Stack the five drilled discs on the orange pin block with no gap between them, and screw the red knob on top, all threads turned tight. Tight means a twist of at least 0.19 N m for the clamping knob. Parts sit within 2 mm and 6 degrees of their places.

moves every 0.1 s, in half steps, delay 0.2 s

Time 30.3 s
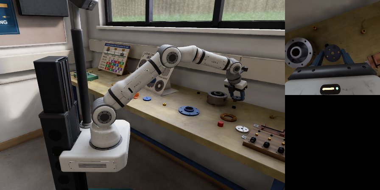C521 R638601502541588526554500416058e528534463

R367470551500490502500
R369476550500490502500
R369478552500490500500
R367480553500490500500
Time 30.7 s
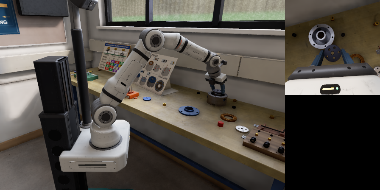C521 R611594512539587529559500419058e508516463

R367482553500492502500
R367484553500492502500
R367486553500490500500
R367488553500490500500
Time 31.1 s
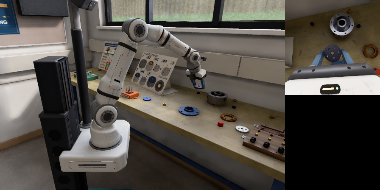C521 R585591522537587531564500423058e489505462

R367490553500490502500
R367490553500492502500
R367490553500490502500
R367492553500490500500
